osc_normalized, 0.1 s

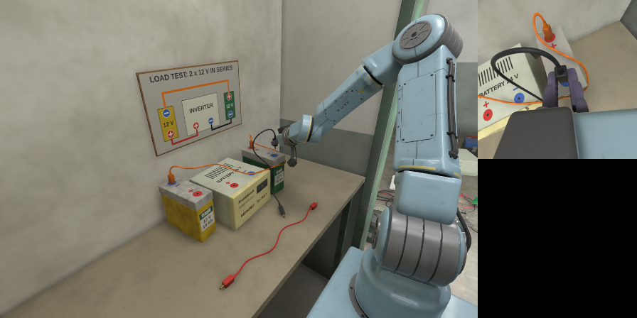R 548 -263 231, 84 -23 -50, -26 -96 0, 15. Base. Camera 66 428 576, 63 -64 -44, -73 -68 -6

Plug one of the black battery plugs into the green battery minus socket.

[0.009, -0.006, -0.038, 0.003, -0.007, 0.000, 1.00, 0.000, 0.000, 0.000]
